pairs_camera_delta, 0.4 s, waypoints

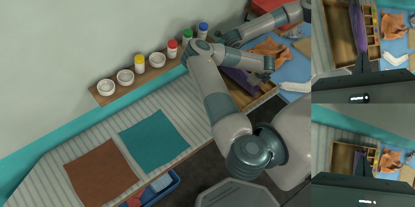R 379 -232 1628, 15 22 97, 76 -65 3, 2. L 492 -102 1541, 15 22 97, 76 -65 3, 2. Base. Camera 1312, 2 -57 -82

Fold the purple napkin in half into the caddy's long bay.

R: position x=-17 y=+21 z=+8 rotation rx=+1.0 ry=+1.0 rz=-0.6 grip=+1 | L: position x=-18 y=+21 z=+9 rotation rx=+0.7 ry=+0.9 rz=-0.5 grip=+1 | base forward=+0 left=+0 turn_left=+0.0
